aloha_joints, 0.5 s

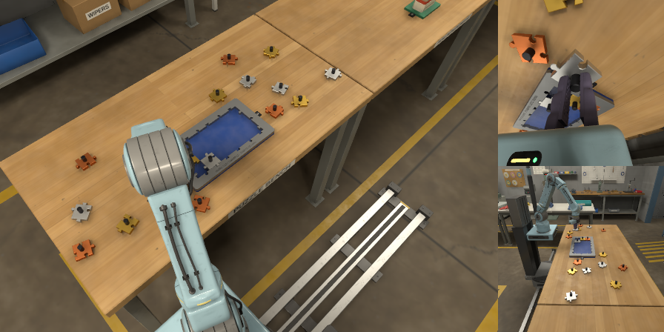R joints 21 24 -2 120 -10 43 7, 449 -162 90, -1 0 -100, 66 75 -1, 13. Torso joints 503. Base. Camera -115 69 1060, 39 -38 -84, -69 -72 1
[0.372, 0.418, -0.028, 2.089, -0.179, 0.748, 0.116, 0.18, 0.503, 0.000, 0.000, 0.000]

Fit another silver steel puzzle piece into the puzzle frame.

[0.575, 0.565, -0.003, 1.860, -0.213, 0.842, -0.208, 0.00, 0.503, 0.000, 0.000, 0.000]
